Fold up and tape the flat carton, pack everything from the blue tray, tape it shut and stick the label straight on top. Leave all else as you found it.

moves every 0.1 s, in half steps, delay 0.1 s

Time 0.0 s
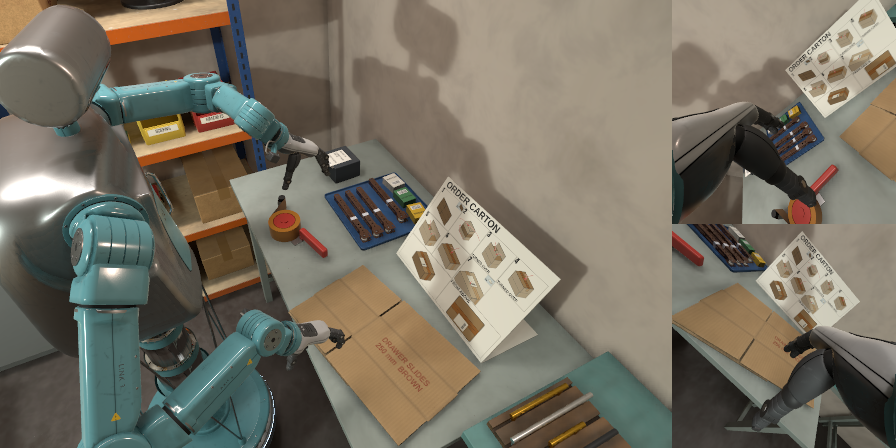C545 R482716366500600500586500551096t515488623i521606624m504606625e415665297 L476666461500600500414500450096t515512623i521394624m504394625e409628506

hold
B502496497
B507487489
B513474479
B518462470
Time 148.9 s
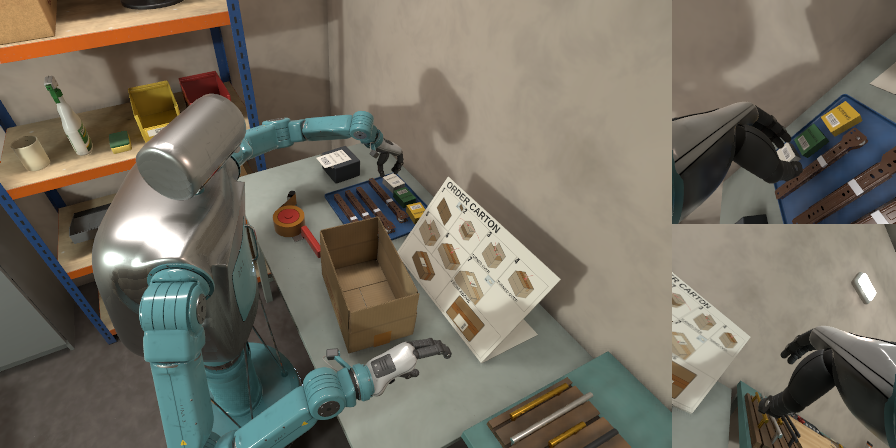C545 R540697350576560524559420514071t515504625i521589625m504590625e429717310 L540717534499600499410498457034t515478624i521429626m504428626e448682542

L496506495
L477522479
L455542461503500501500
L445550457
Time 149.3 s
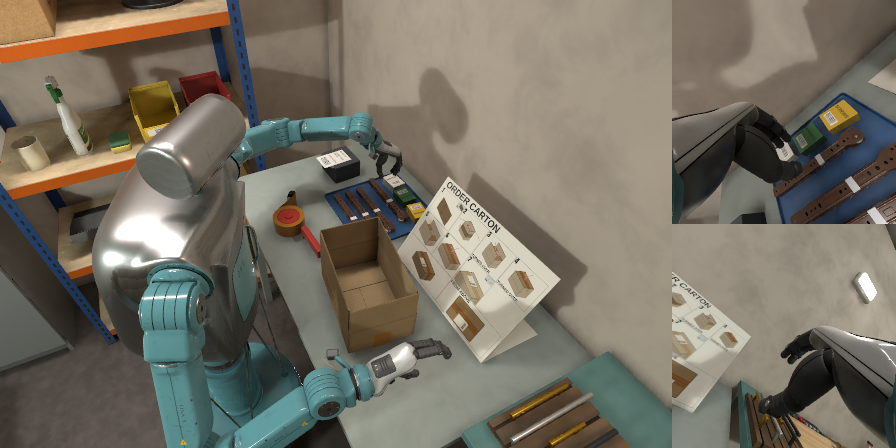C545 R540697350576561524559421514071t515504625i521589625m504590625e429717310 L538719532499600499410498457034t515478624i521429626m504428626e447683543

L450544459
L469526475
L488510492498500501500
L500502500
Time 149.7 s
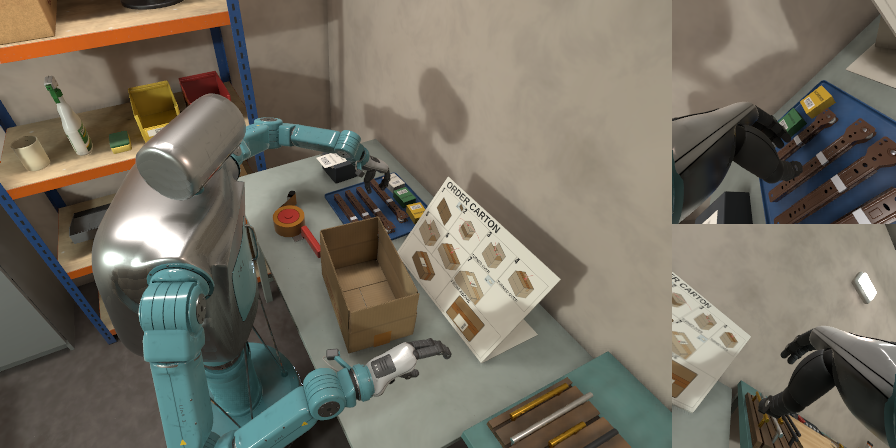C545 R540697350576561524559420514071t515504625i521589625m504590625e429717310 L528727524498600500410499457034t515478624i521429626m504428626e440684545

hold
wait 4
L501500502
hold
hold
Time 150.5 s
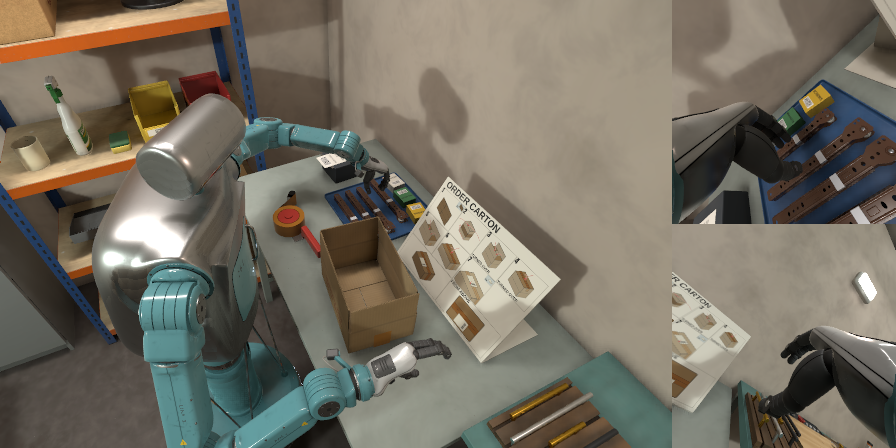C545 R540697350576561524559421514071t515504625i521589625m504590625e429717310 L528727524498600499410498457034t515478624i521429626m504428626e440684545

hold
L500538500
L500576500
L500586500
L500572500
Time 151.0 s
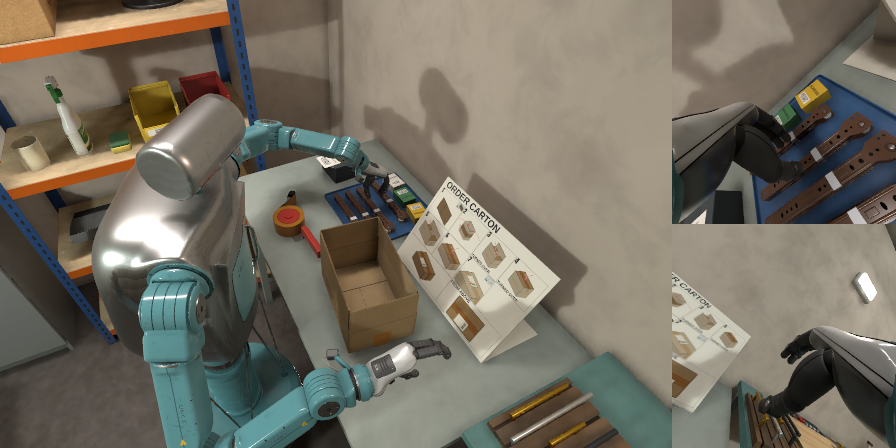C545 R540697350576561524559421514071t515504625i521589625m504590625e429717310 L528735524498600499410498457034t515478624i521429626m504428626e439686544

L500560500
L500552500
L500532500
hold
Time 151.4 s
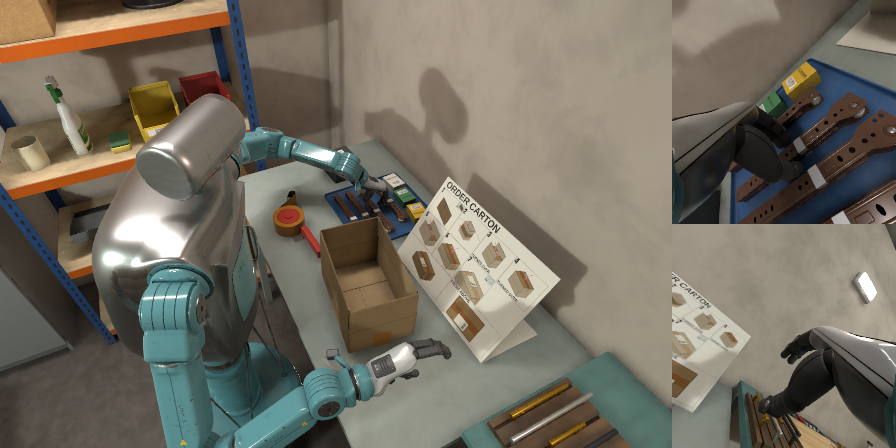C545 R540697350576561524559421514071t515504625i521589625m504590625e429717310 L528748524498600499410498457034t515478624i521429626m504428626e439692541

hold
Lt500497500i501505500m500503500
Lt500495500i500507500m500506500
Li500507499
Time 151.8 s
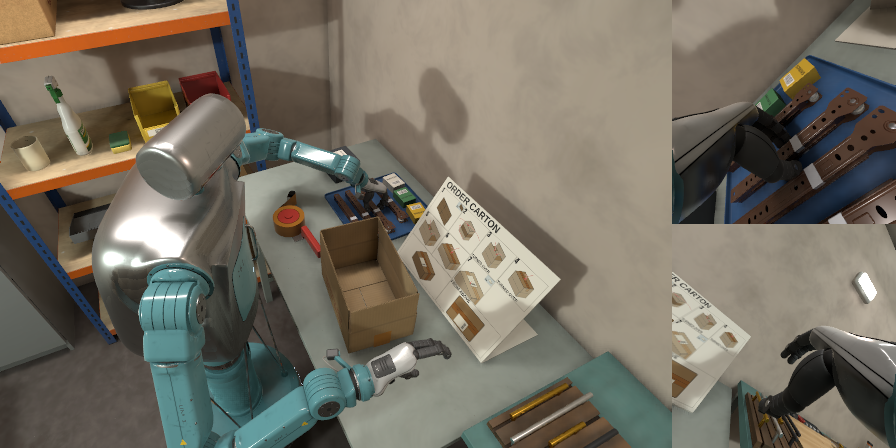C545 R540697350576561524559421514071t515504625i521589625m504590625e429717310 L528750524498600499410498457031t515476624i521430626m504430626e439692541

Lt500496500i500508499m500506500
Lt500501500i500507500m500506500
Lt499500500i500501500m500501500
Lt501485496i500509497m500504498
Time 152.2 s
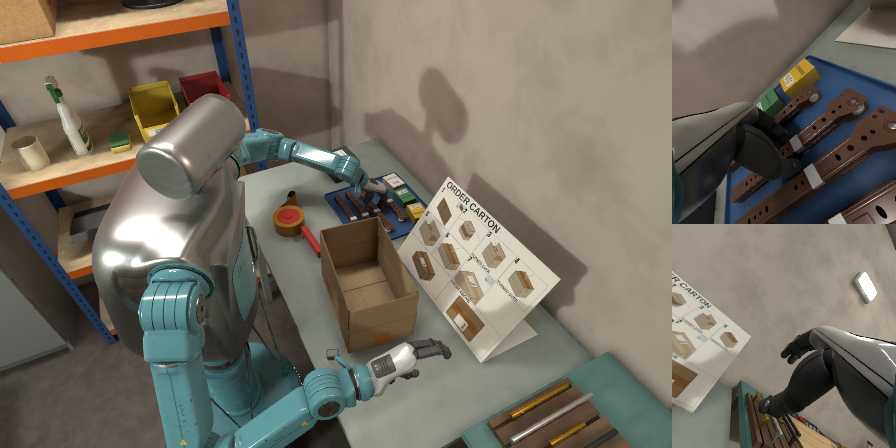C545 R540697350576561524559421514071t515504625i521589625m504590625e429717310 L528749524498600499410498457023t515475625i521436626m504436626e439692541

Lt503469489i499517493m500508496
Lt505461482i499524489m501513494
Lt505463483
Lt505462483i498526489m501514494
hold
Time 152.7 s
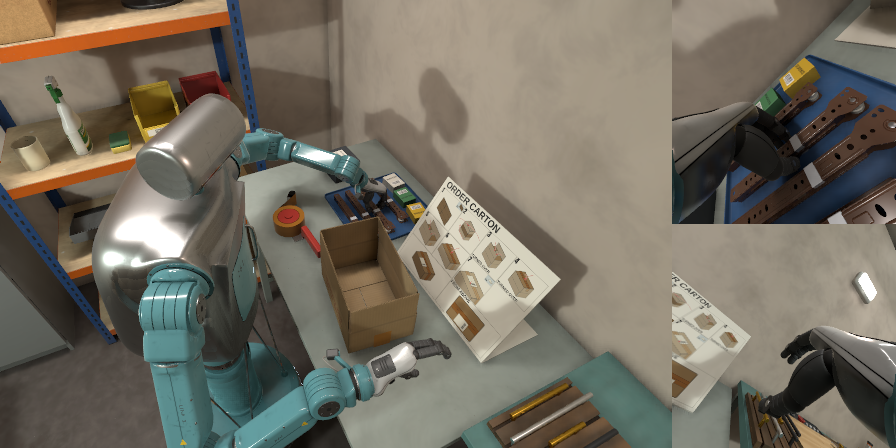C545 R540697350576561524559421514071t515504625i521589625m504590625e429717310 L528750524498600499410498457019t516471624i524437625m505436625e439692541

hold
hold
L501464502
L499426498497502499500
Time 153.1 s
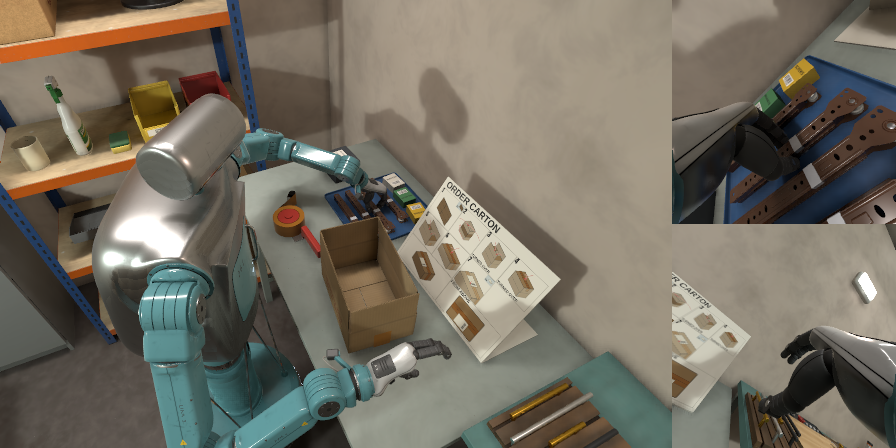C545 R540697350576561524559421514071t515504625i521589625m504590625e429717310 L528750524498600499410498457019t515471624i518437625m505437625e439692541

L493402488489510498500
L486398473478520498500
L481400462471524498500
L477404451467526498500t502462482i502526488m500512495
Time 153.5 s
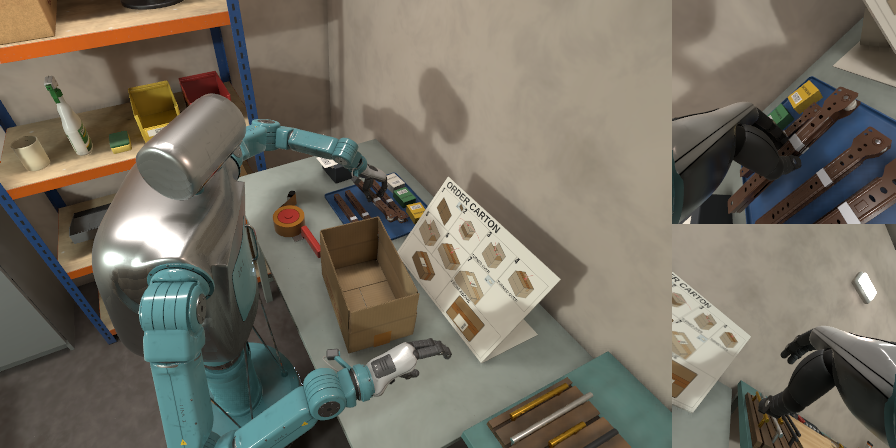C545 R540697350576561524559420514071t515504625i521589625m504590625e429717310 L527732521499600491407496464019t517471624i517437625m505438625e437684545

L476410443464522501500
L477414438461518504500
L478418431460516509500i493523490m500514494
L479424427463516510500t509462483i492521491m500516493
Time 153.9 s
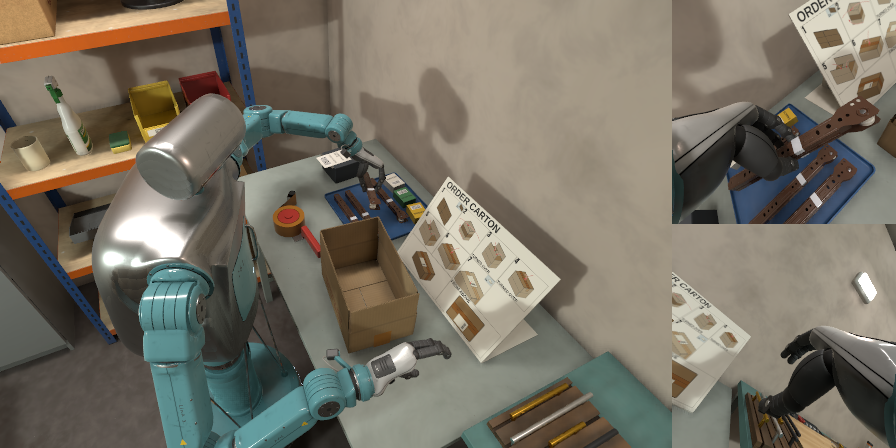C545 R540697350576561524559420514071t515504625i521589625m504590625e429717310 L522714509496595468403489480018t511471624i528440625m504435626e433675549

L477430421466516511500
L475434417468516512500t512463483i500525489
L476438413473516513500
L477444410475516514500
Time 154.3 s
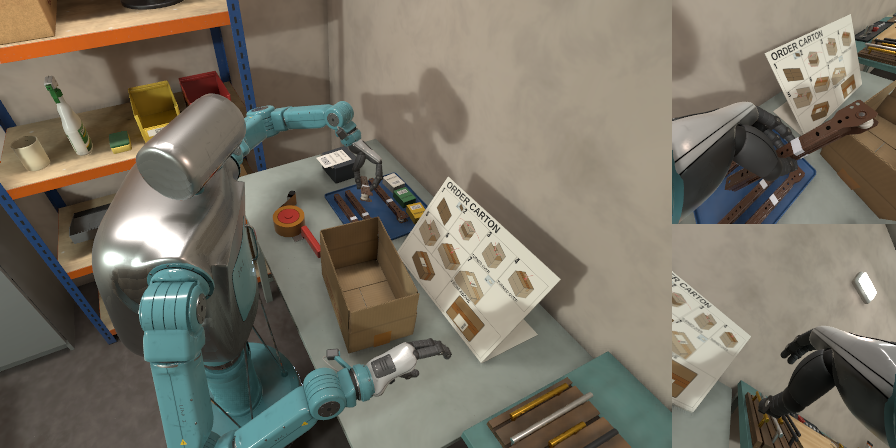C545 R540697350576561524559421514071t515504625i521589625m504590625e429717310 L516698492484583447402479496019t511471624i524438625m504435626e438676548

L478448408481514518500
L479452405486512520500t503461482m501509496
L479454401493512522500
L481458398498510524500t500462482i504526489
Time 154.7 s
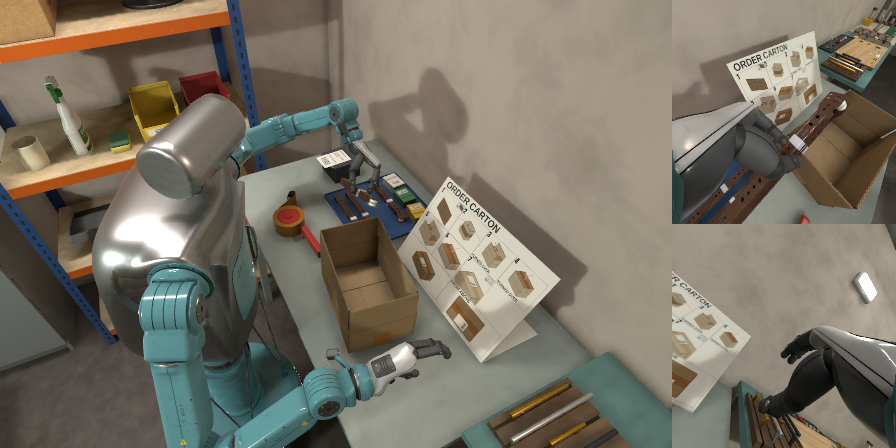C545 R540697350576561524559421514071t515504625i521589625m504590625e429717310 L511687472469573439406467509017t520471624i515437625m503440624e451680541

L484464395507506523500
L485472392516502520500
L486488390527500515500t501462482i495524489m501513494e596458414
L490504388535498514500t505463483m501516493e588434411
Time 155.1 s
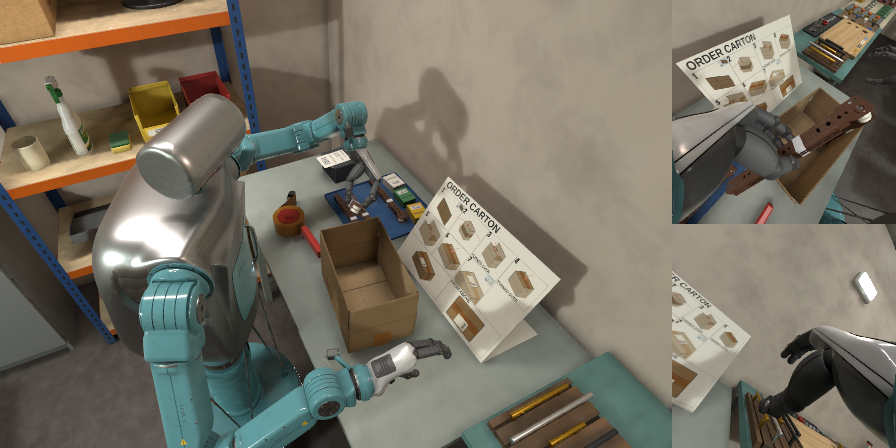C545 R540697350576561524559421514071t515504625i521589625m504590625e429718310 L507679451454569444413452511019t514470624i528438625m504435626e471678527

L493524398545496513500e578414406
L496542412555494509500t513464483i488519491m500520491e564406399
L499550430555494505500t515464483m499521491e548414401
L500556449549496501500t516464483i491521490e532428409
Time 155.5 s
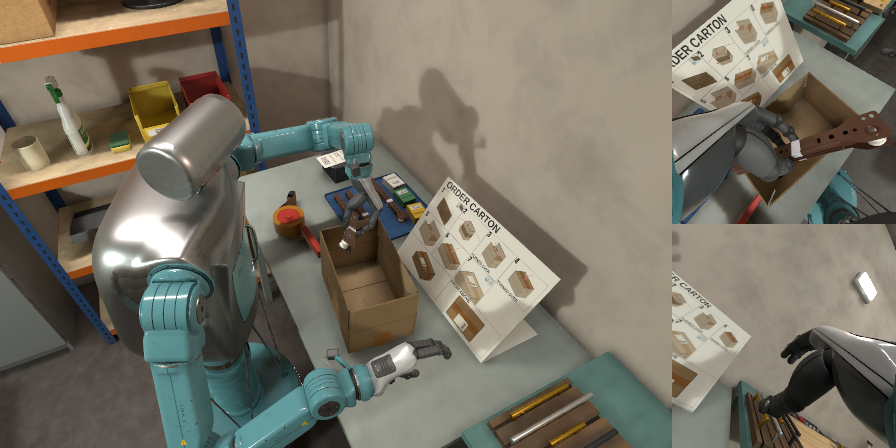C545 R541697350576561524559421514071t515504625i521589625m504590625e429717310 L505685430448579467418443492017t507469623i529441624m506432626e488662508

L500574472532498499500t515463483m500518493e516470447
L501590491t509462482i500526488m501514494e504516488
L501600502t502462482m501509496e500546504
L499602503t497463482e497554508
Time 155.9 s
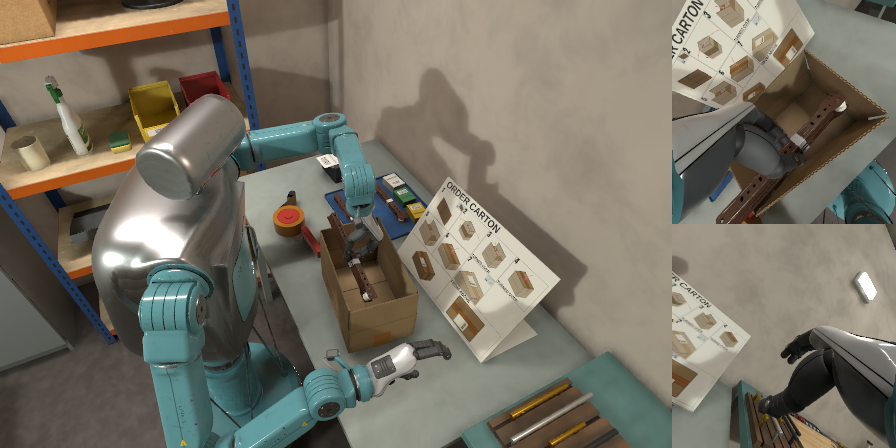C545 R540697350576561524559421514071t515504625i521589625m504590625e429717310 L505700423448584486419446477016t524470624i518437625m504441624e493655495

L498602501e496556506
L500600500t494464483i503528488e494554502
L500600500e491562499
L500600500
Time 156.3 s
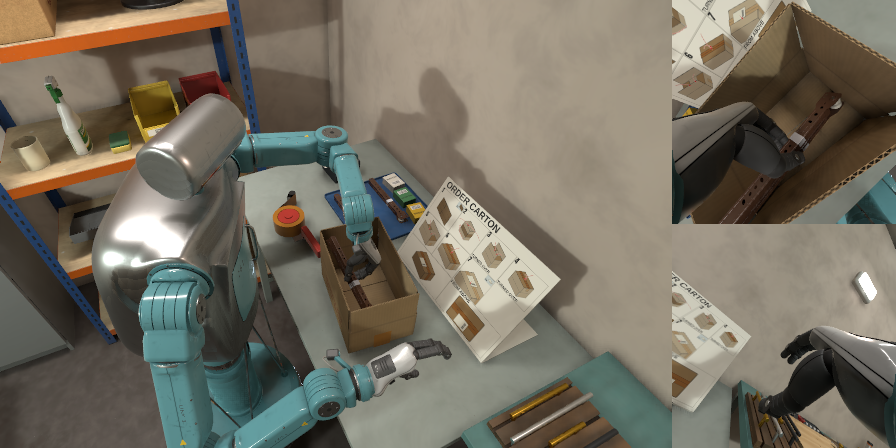C545 R540697350576561524559421514071t515504625i521589625m504590625e429717310 L505722424448584486419446477016t524469624i517436625m504440624e492667496

L500592500t494464483
L500580500
L500562500t493465483
L498546501
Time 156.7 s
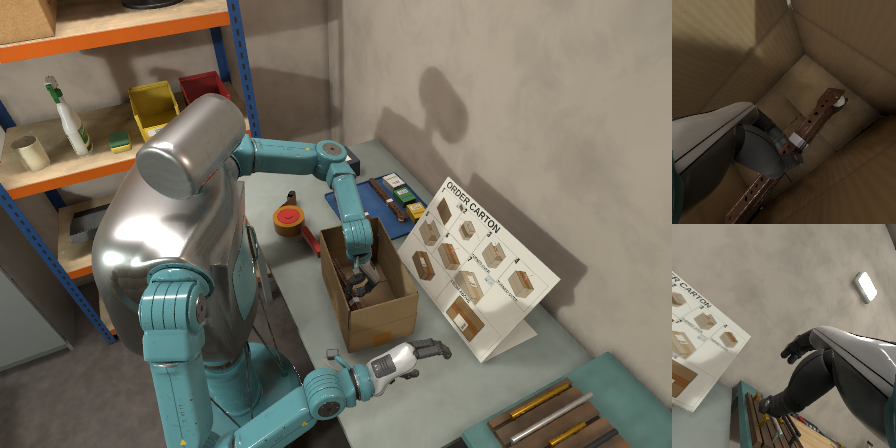C545 R540697350576561524559421514071t515504625i521589625m504590625e429717310 L505741424448584486419446477017t521469624i516436625m504438625e489678495

L500524500m500512494
hold
hold
hold
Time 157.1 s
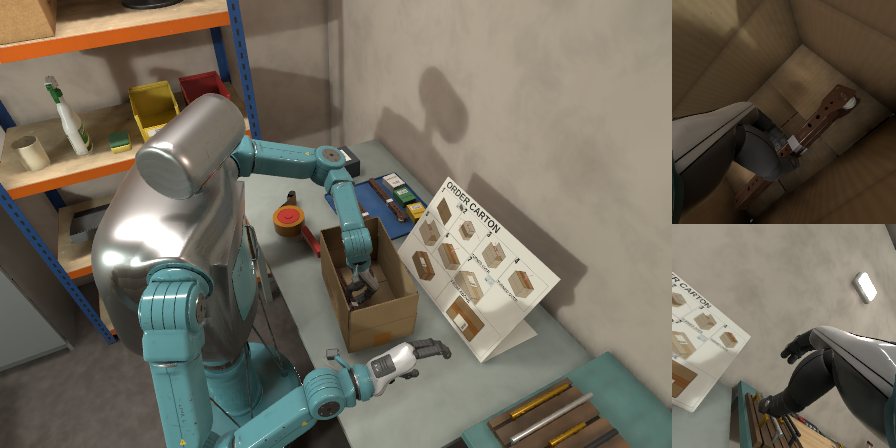C545 R540697350576561524559420514071t515504625i521589625m504590625e429717310 L505747424449584485419446477019t514471624i516437625m503437625e489682495

Lt500480493i503515495m501507497
Lt500499500i500500501m501500500
Lt500501500i499499500m500499500
Lt500501500i499498500m500498500
Lt500500499i499498499m500498500
